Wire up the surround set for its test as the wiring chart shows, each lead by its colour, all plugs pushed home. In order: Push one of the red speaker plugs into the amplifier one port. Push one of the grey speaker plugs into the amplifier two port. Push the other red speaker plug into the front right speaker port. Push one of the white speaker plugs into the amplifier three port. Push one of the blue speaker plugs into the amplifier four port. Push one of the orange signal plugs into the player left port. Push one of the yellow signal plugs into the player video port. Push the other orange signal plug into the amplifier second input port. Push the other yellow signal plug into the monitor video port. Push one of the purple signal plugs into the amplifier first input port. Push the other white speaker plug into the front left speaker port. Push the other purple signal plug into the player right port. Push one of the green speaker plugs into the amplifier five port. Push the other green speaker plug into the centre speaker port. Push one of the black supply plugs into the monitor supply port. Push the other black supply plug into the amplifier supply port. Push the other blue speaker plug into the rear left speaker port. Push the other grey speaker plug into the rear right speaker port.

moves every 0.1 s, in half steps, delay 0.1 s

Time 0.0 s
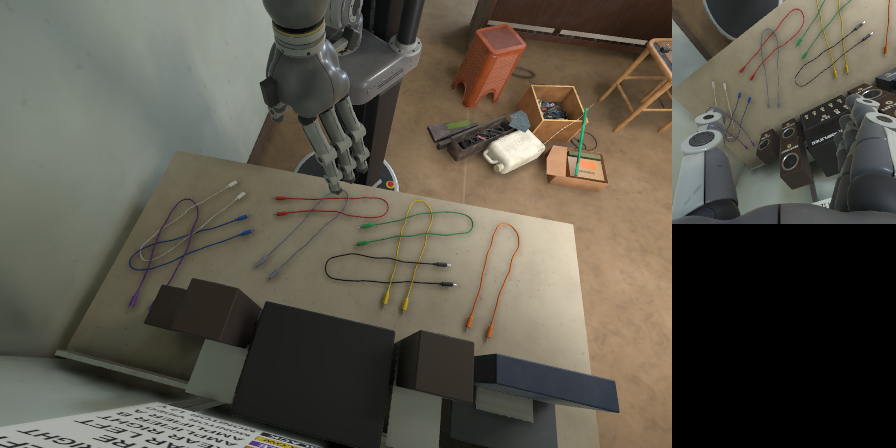C564 R491604336500600500569500428152t500408676i530590678m500590678r470590678e491522434

hold
B500500504
B500500514
B500500528
B500500541
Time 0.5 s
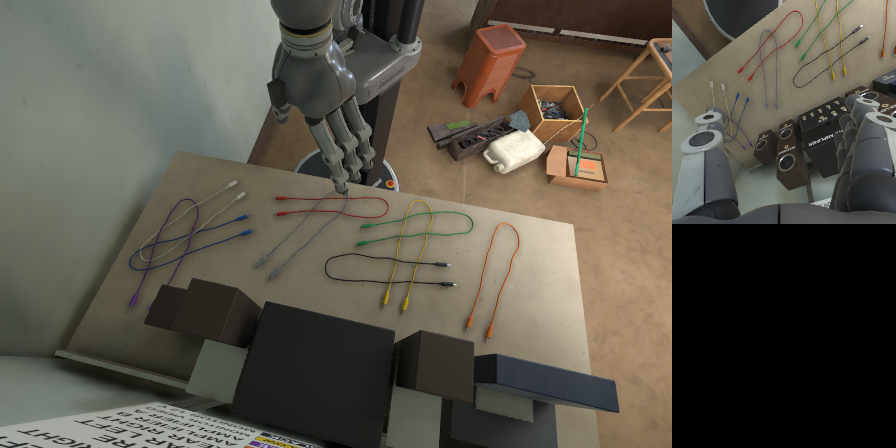C564 R495604336500600500571500430152t500408676i530590678m500590678r470590678e491522434

R504500501 B500500552
B500500561
R502500500 B500500568
B500500572
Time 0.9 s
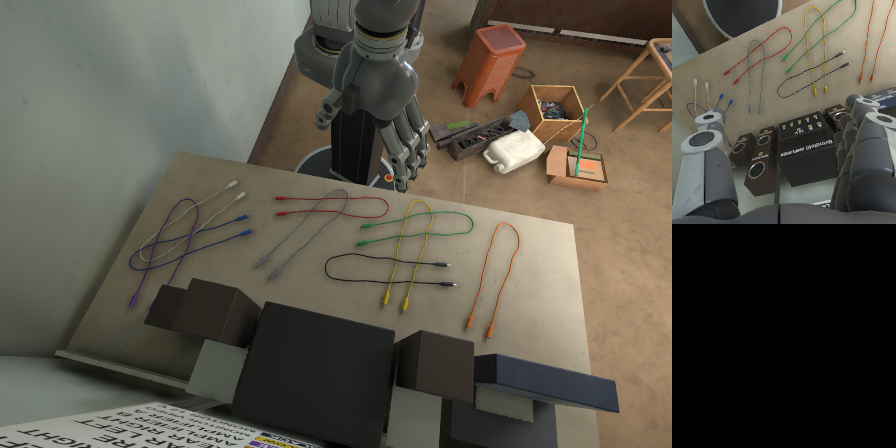C564 R518604335500600500582500443152t500408676i530590678m500590678r470590678e497522431

B500500573
B500500572
B500500567
B500500561
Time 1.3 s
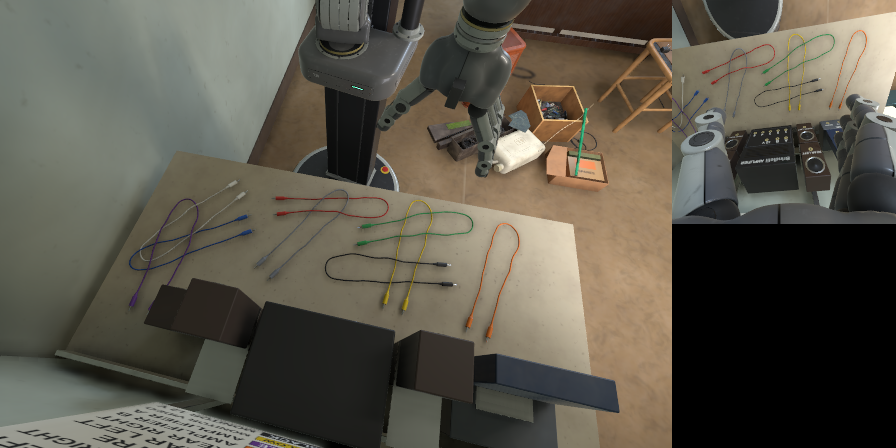C564 R548604340500600500593500462152t500408676i530590678m500590678r470590678e506522429

B500500552
B500500541
B500500527
B500500514
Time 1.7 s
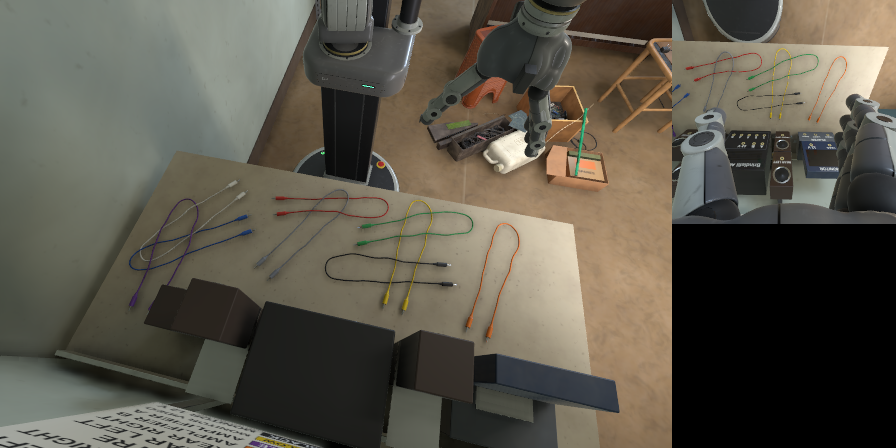C564 R566604346500600500597500475152t500408676i530590678m500590678r470590678e513522429

R496500499 B505500504
B518500500
R497500495 B532500499
B538500499
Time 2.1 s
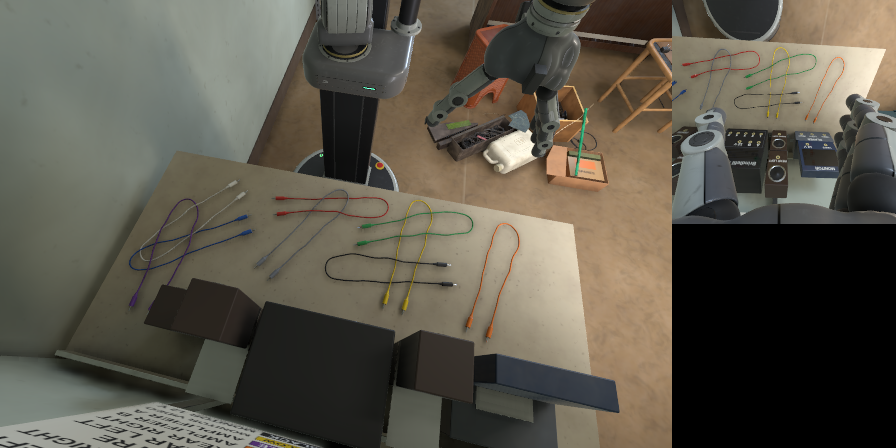C564 R567603343500600499598500478152t500408676i530590678m500590678r470590678e514522426

B533500499
B519500500
hold
hold
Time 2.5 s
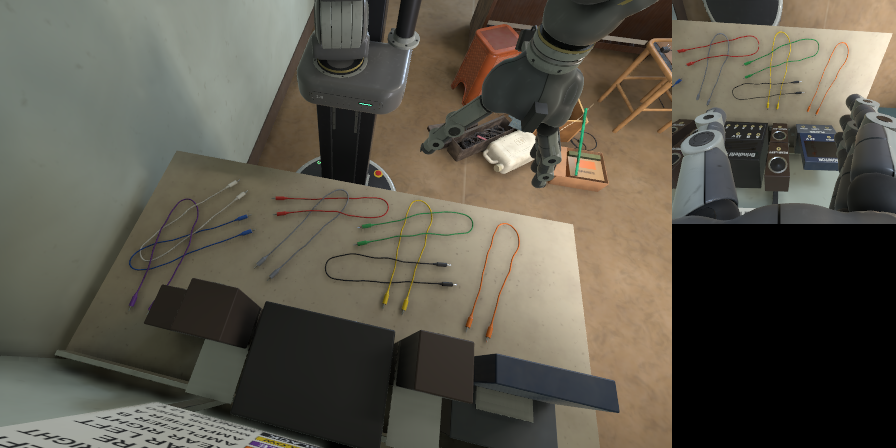C564 R564604330500600501597500478152t500408676i530590678m500590678r470590678e511522413

hold
hold
hold
Ri500507497r500507497
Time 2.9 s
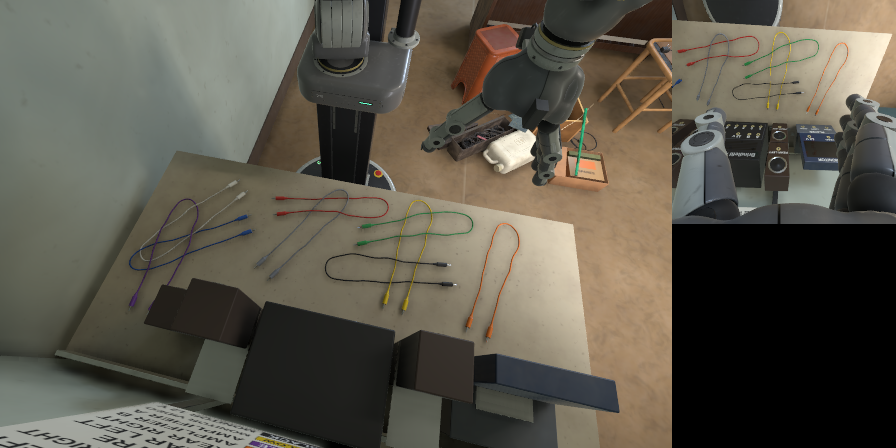C564 R564604331500600500597500478152t500408676i530590678m500590678r470590678e511522413

Ri500517491r500517491
Ri500523487r500523487
Ri500522486r500522486
Ri500516489r500516489
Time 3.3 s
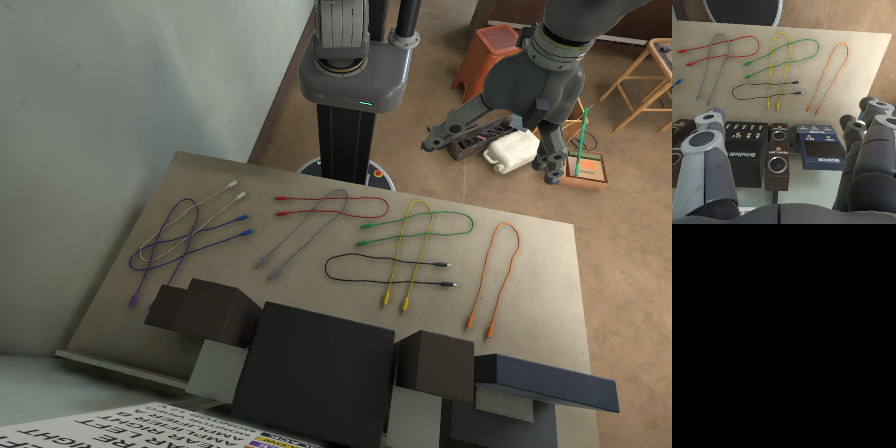C564 R564604331500600500597500478152t500408676i530608669m500590678r470608669e511522413

Ri500511492r500511492
Ri500507495r500507495
Ri500505496r500505496
hold
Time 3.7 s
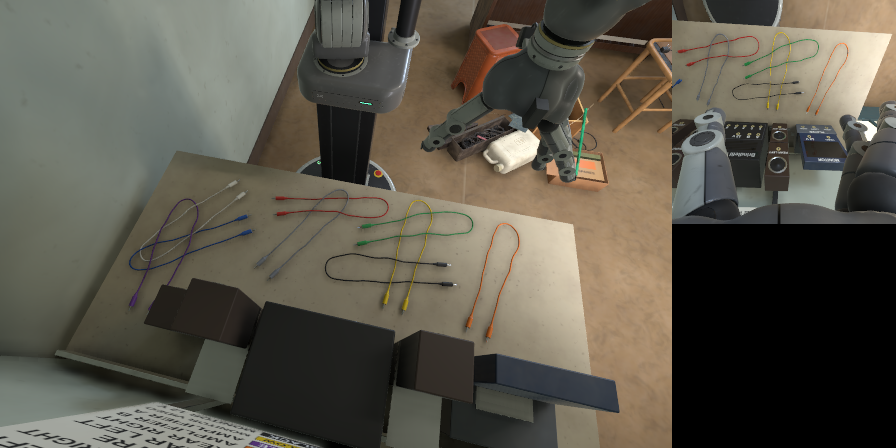C564 R564604331500600500597500478152t500407676i530623658m500590678r470623658e511522413

hold
Ri500501499r500501499e500488498
R500502500e501478496
Re499472494
Re499470494
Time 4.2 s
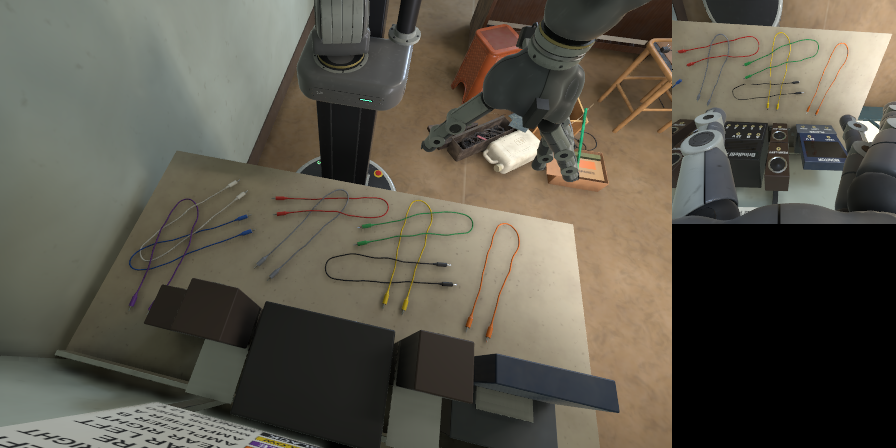C564 R564604331500600500597500478152t500407676i530624657m500590678r470624657e511519412

Re499466494
Re500464492
Re500462492
Re500464492
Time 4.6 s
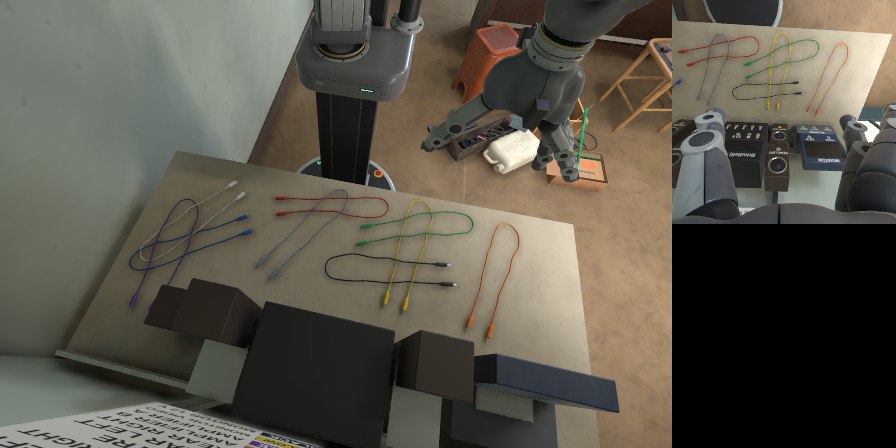C564 R565604331500600500597500478152t500407676i530625657m500590678r470625657e511512410

R500498500e500468492
Re501474494
Re501480496
hold
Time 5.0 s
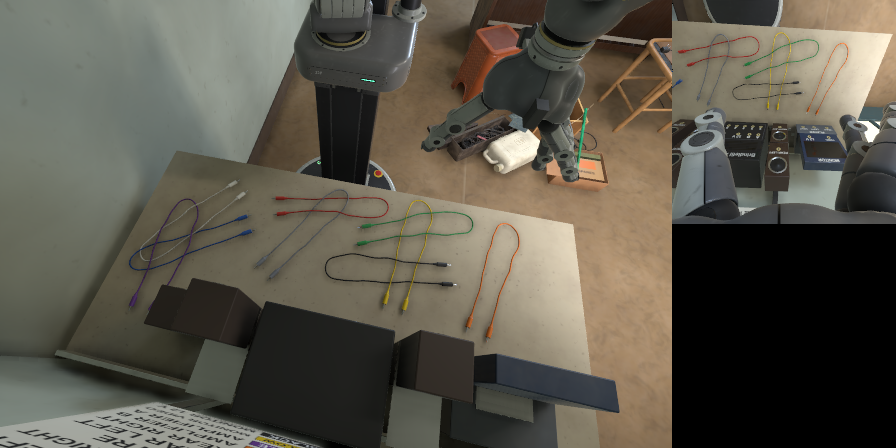C564 R565604331500600500597500478152t500407676i530625657m500590678r470625657e511505408

Re500492500
hold
hold
hold
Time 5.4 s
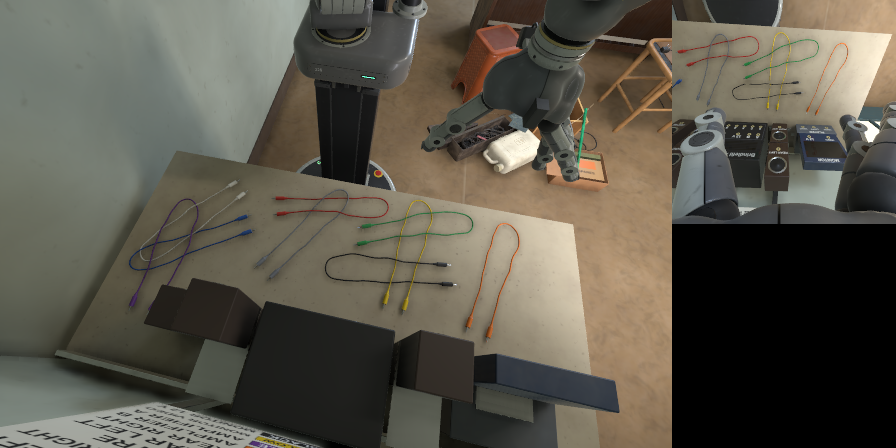C564 R565604331500600500597500478152t500407676i530625657m500590678r470625657e511503408

hold
R493504503500502500500t500506500m500494500
R483514504502506499500t500512500m500488500
R463532510505512497500t500511500m500489500
R443552515507518496500t500510499m500490499
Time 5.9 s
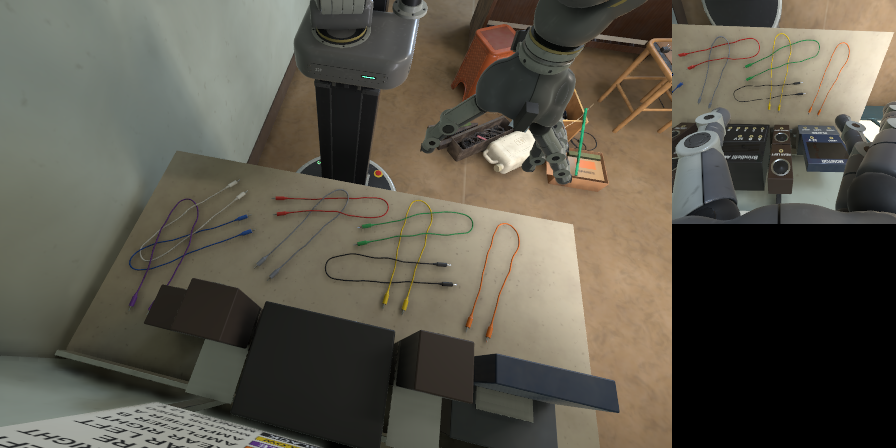C564 R562606332501600501597500474142t500416677i530625657m500581679r470625657e511503408

R426568519507524496500t500508499m500489499
R414578523506528493500t500507500m500489500
R410582524506530493500t500506500m500488500
R410582526503532495500t500507500m500487500
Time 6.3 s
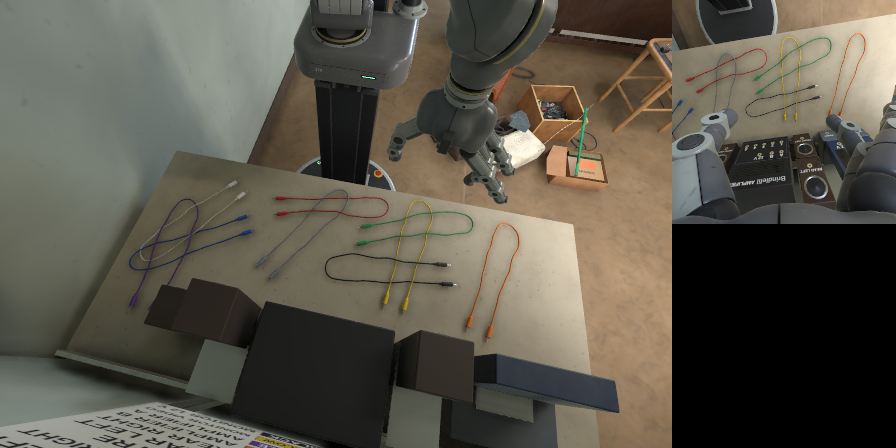C564 R545622336506600506590497456120t500425676i530625657m500568678r470625657e507503410

R410582526499530498500t500507500m500488500
R410582526496530499500t500508499m500488500
R411582528494530501500t500508500m500488500
R412582526491530504500t500509500m500488496
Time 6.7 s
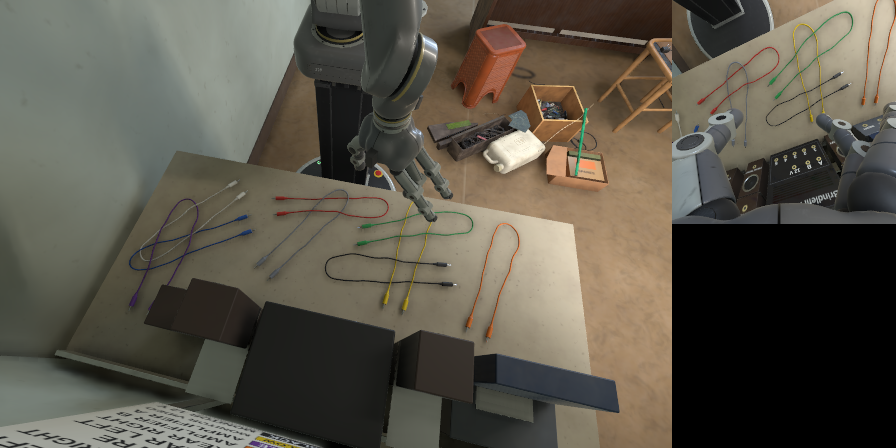C564 R525641342509600503577495436098t500433676i530625657m500554678r470625657e502503409

R412582526490530508500t500509500m500488490
R413580527487530511500t500510500m500487484
R422572525484528515500t500510500m500489486
R431566523484526517500t500510500m500489492
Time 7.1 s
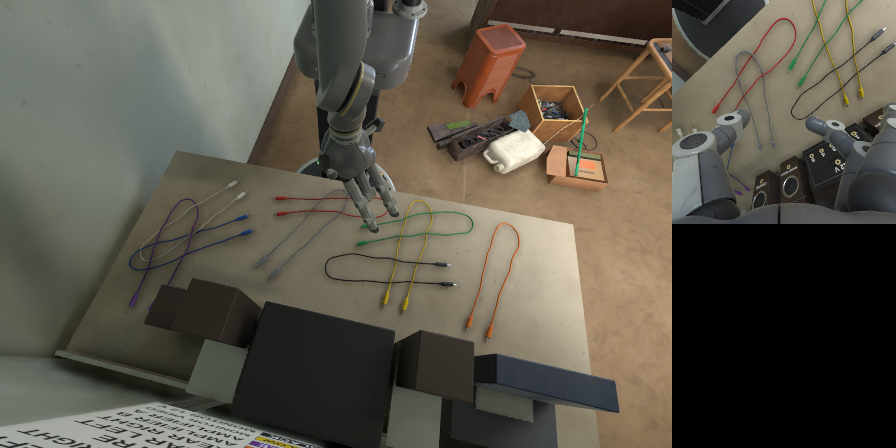C564 R506659347503600494560493420071t500443676i530625657m500537666r470625657e498505404

R442558519486522515500t500511494m500490497
R454546514490518514500t500512489m500494499
R460536511492516515500t500512485m500494499
R465534510492514515500t500513486m500495500
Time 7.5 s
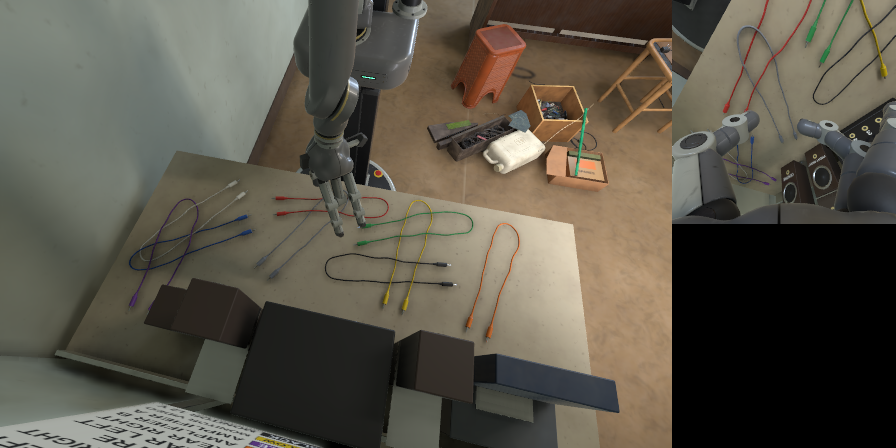C564 R493671351492599486547491412046t500457669i530625657m500527660r470625657e504509395

R467534509490512514500t500510491
R458542511490516518500t500508496
R448552512488520524500t500505499e613574432
R443558513487522528500t500505501e604592426
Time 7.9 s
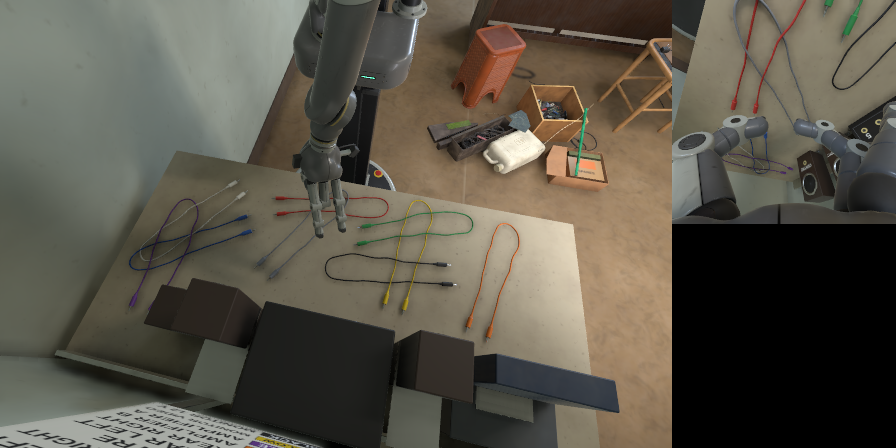C564 R484680354479596481536490407030t500469657i530625657m500522660r470625657e519517384

R441558515489524530500e593604430
R439560516491524531500t500504499i500498502m500495498r500498502e584614434
R445556516491522529500t500504500i500500501m500499500r500500501e576616446
R456548512492518525500t500503499i500499501m500495498r500499501e574608464
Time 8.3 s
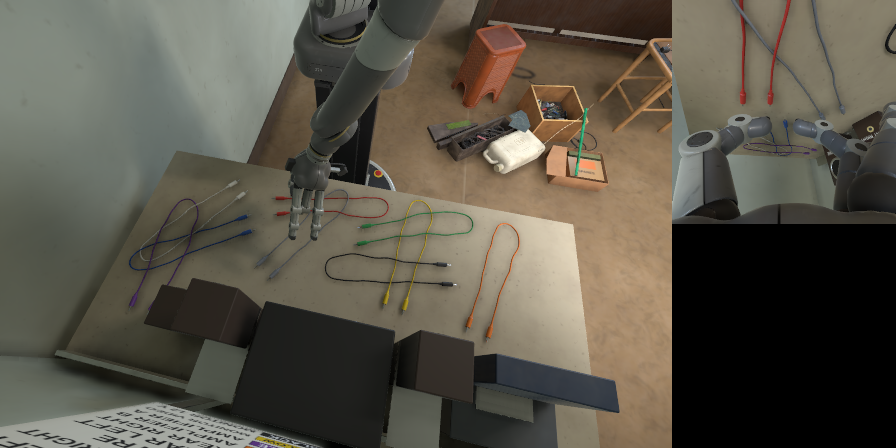C564 R470693358456588481520489403023t500473658i530624657m500520660r470624657e537538368

R471534508495512519500t500506498i500494505m500491496r500494505e560582481
R485520503497506512500t500501500i500500499m500502500r500500499e539550493
R494510501i500505496m500505502r500505496e523526499
R499504498500500502500t500499501i500503497r500503497e512510501
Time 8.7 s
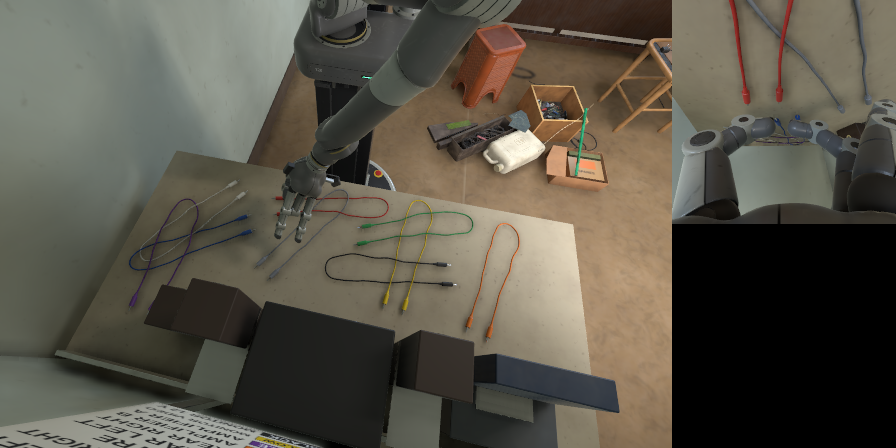C564 R464699360445582482514488402016t500477657i530618663m500516658r470618663e548555363

R502500499i500503497r500503497e504502501
Ri500505496r500505496e502500500
Ri500505496r500505496
hold
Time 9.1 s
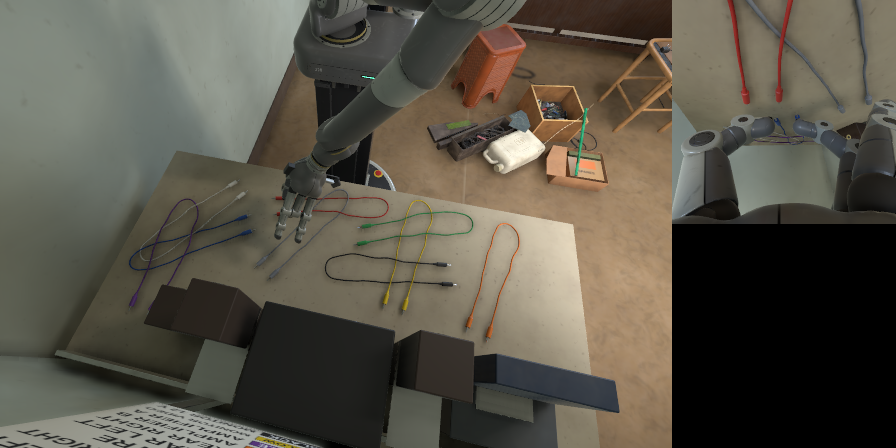C564 R464699360444581482514488402022t500476658i530619662m500521660r470619662e549556363

Ri500505496r500505496
R504508501i500503497r500503497
R510520500
R518532500i500502498
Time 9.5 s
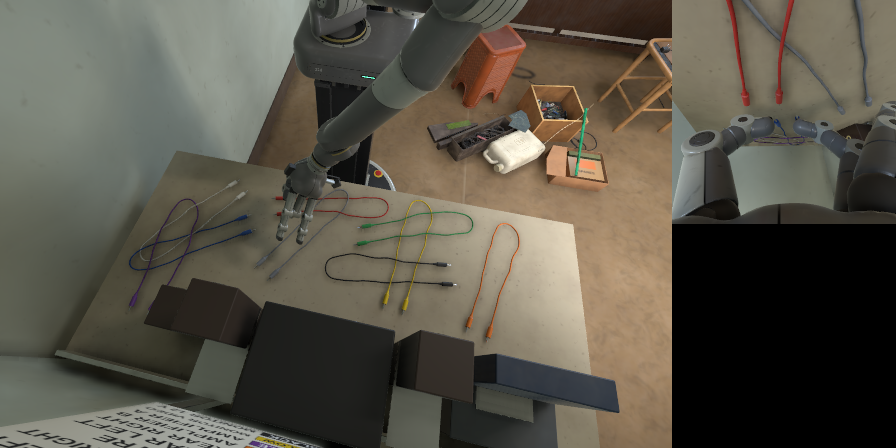C564 R465700360445581482514488402022t500476658i530623659m500521660r470624657e549557363

R524544502i500503497
R520546503
R508540502
R500530500i500504496
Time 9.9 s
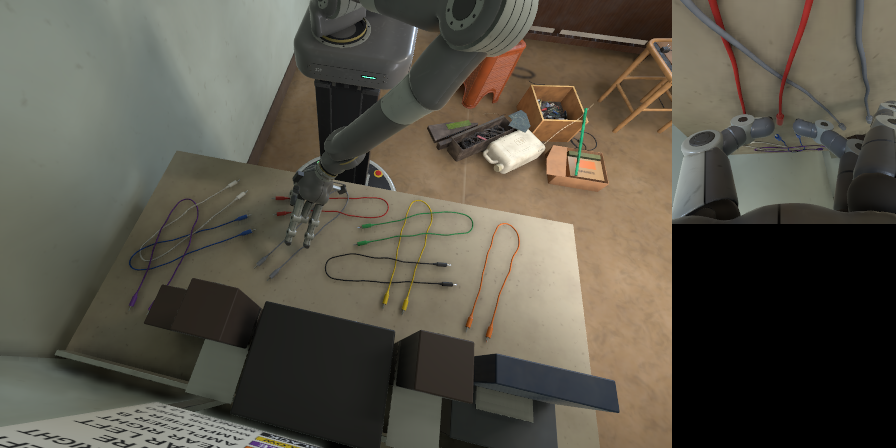C564 R469709360444581482514488402022t500476658i530622659m500521660r470625657e554566362

R492522498
R484514496
R478504497
R474502496
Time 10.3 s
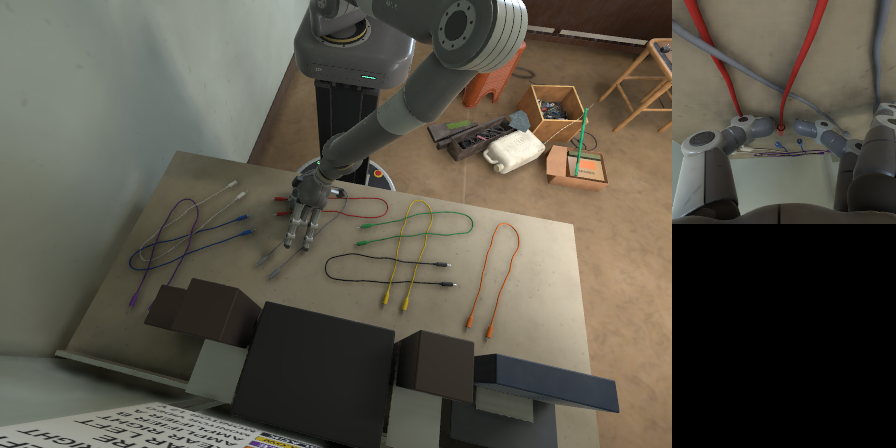C564 R467714360444581482513488402022t500477657i530622659m500521660r470625657e553571359

R472502497
R476502496
R480502497t500499501i500503497
R486502497i500504496
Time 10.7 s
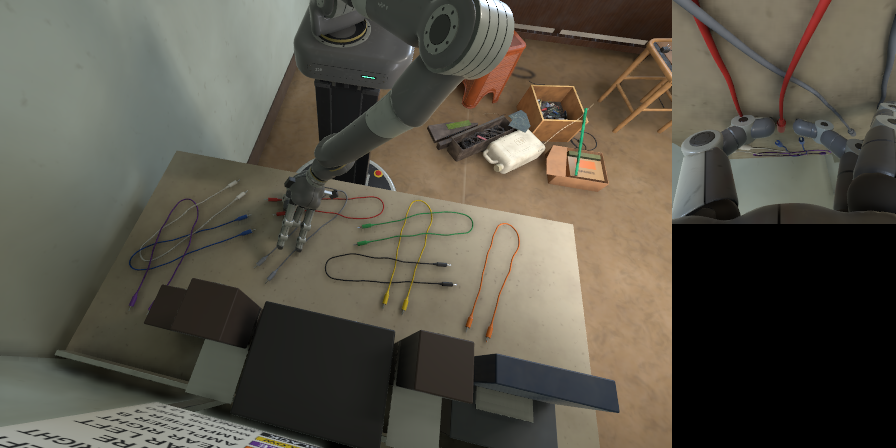C564 R462714359445581483513488402021t500477657i530622659m500521660r470625657e548572356

Rt500499502i500506494
Ri500507493
R498502500i500506494
Rt500500502i500502498m500499500
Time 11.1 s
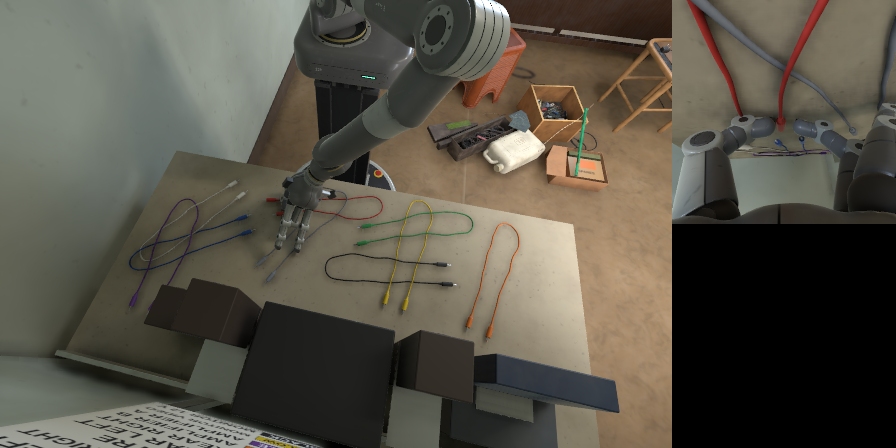C564 R461713359445581483513488402021t500477657i530624658m500521660r470625657e546571355

Rt500504501m500495500
R498504500498498500500t500504500i500500499
R498506500498496500500t500504500m500495500
Rt500504500m500495500
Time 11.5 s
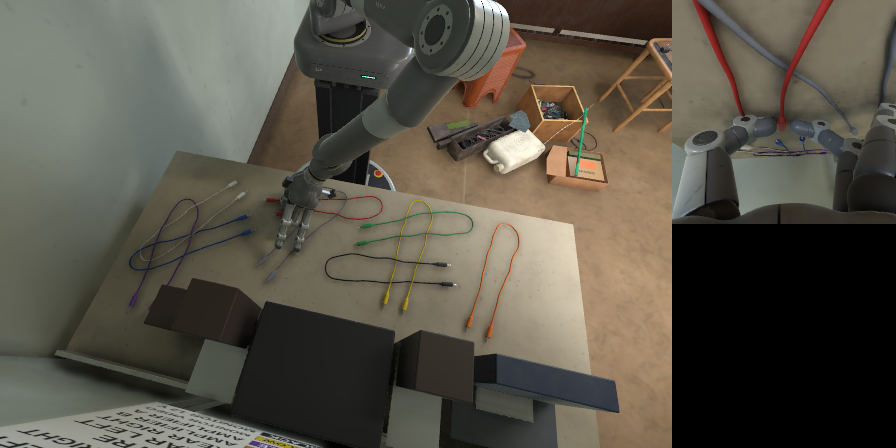C564 R461714359445581482514488402015t500479658i530622659m500517660r470625657e546571355

Rm500495500
Rt500503500m500495500
Rt500504500m500495500
Rt500504500m500495500
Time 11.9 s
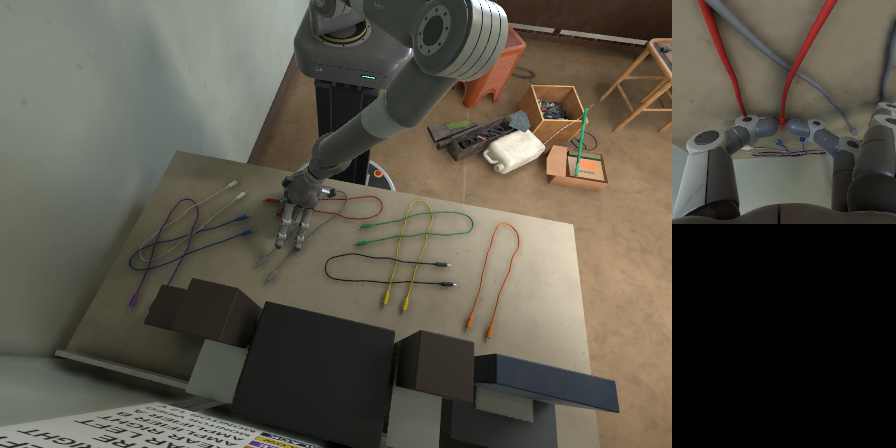C564 R461714359445582482514488402008t500481658i530621660m500512660r470625657e545572355

Rt500504500m500498500
Rt500503499i500503498m500494497r500498501
Rt500504498i500501499m500493496r500495504
Ri500499500r500494505
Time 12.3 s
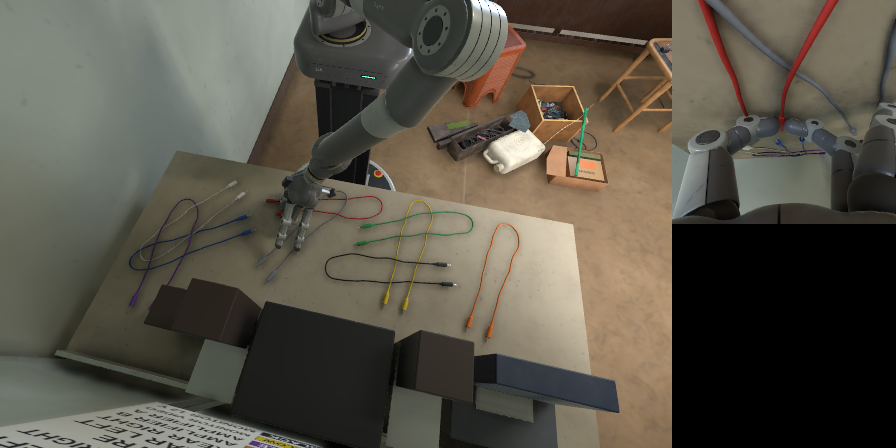C564 R461714359445582482515488402005t500482658i530622659m500511661r470623658e545572355

Rt500505498i500497502m500492496
Ri500493505m500491495r500495504
Rm500490495r500494504
Rt500506497i500494505m500490494r500494505
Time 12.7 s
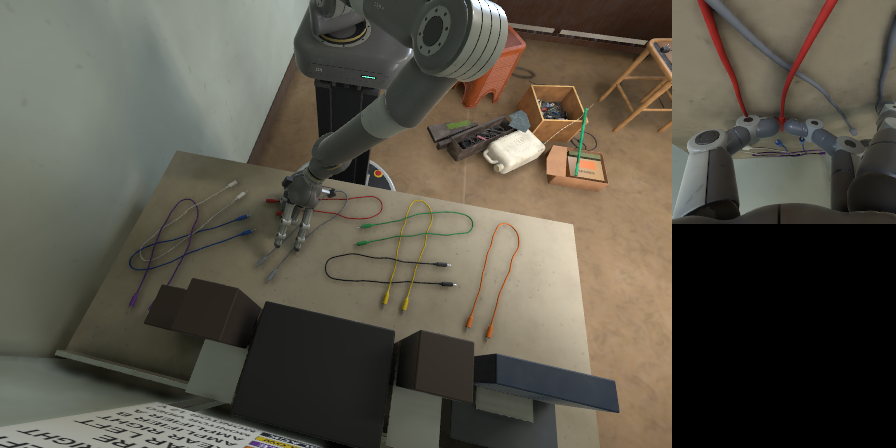C564 R461714359445581482515488402005t500482658i530620661m500510661r470617663e545572355

R499502496
R499496498t500508496i500493505m500488493r500495503
R498488500i500492506
R498472500i500492505m500487492r500497502
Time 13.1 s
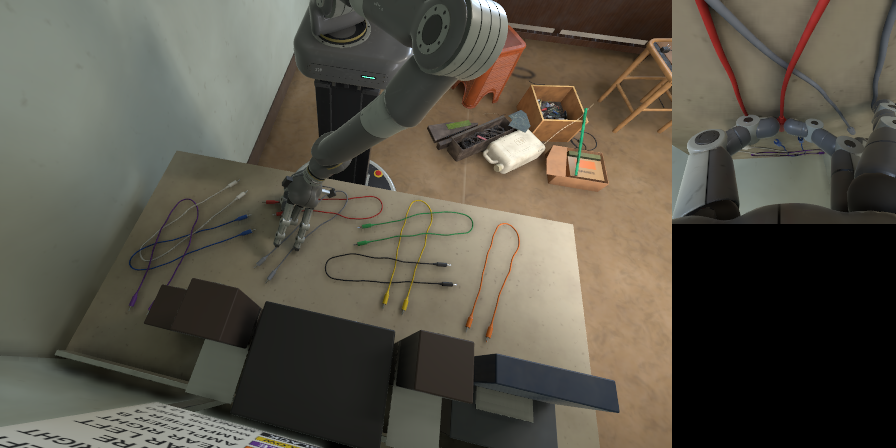C564 R461713359445581481515487402005t500482658i530615664m500510661r470611668e545571355

R502454499t500509496i500492505m500486492r500496503
R510438492500496500500t500507496i500492505m500488493r500493504
R521426482500488500500i500492505r500492505
R537426466500480500500t500508496i500492505m500487492r500492504
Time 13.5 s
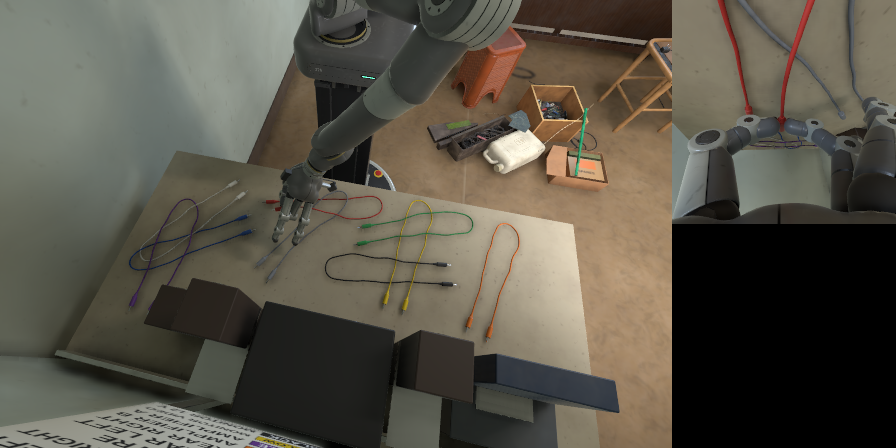C564 R462701357446582480517487402005t500482658i530606671m500510661r470605671e546561359

R555434449498472500500t500509495i500492504m500485491r500492504
R571446437498464500500t500511494m500483489
R579458428498458500500m500481488
R582470423496456499500t500512493m500480487
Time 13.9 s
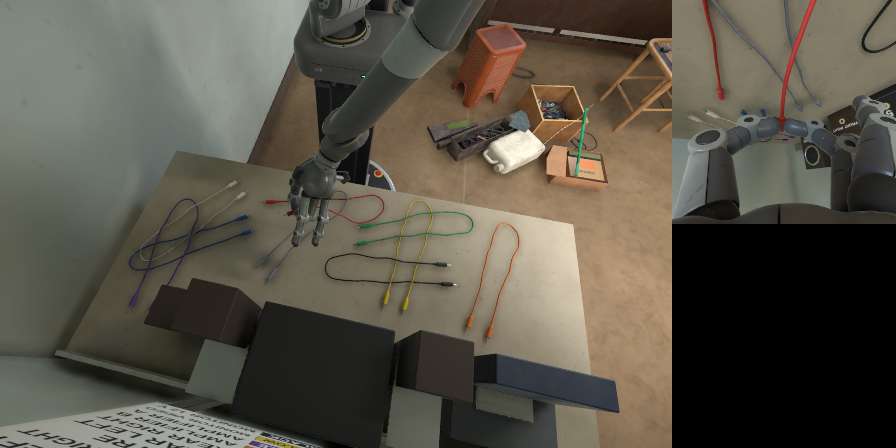C564 R476688345453582467540486409005t500483658i530597675m500510661r470597675e551544372

R584480421496456499500i500501500r500501500
R585488419496454499500t500513492m500479486
R585496419497454497500
R585506419497454495500t500514492m500478485
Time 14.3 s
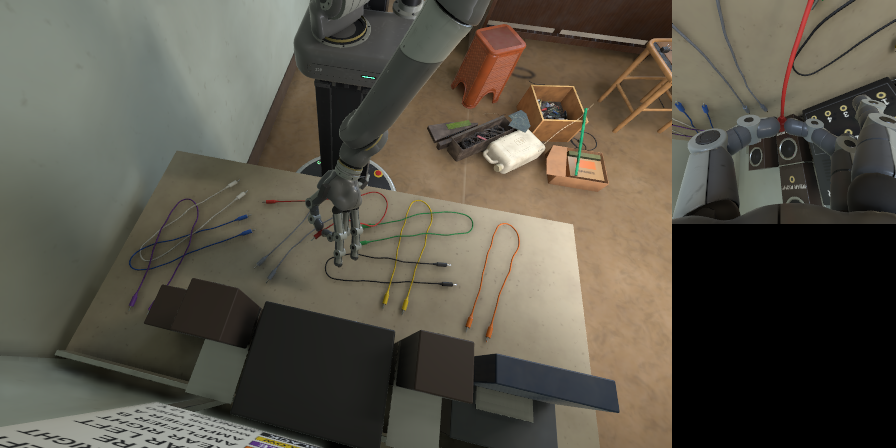C564 R495684328468581451568484429004t500483658i530598675m500510661r470598675e555538379

R585514419497454495500
R583524421499454496500t500515491i500499500m500476484r500498500
R580534422499456496500
R571542426499460496500i500498501r500498501
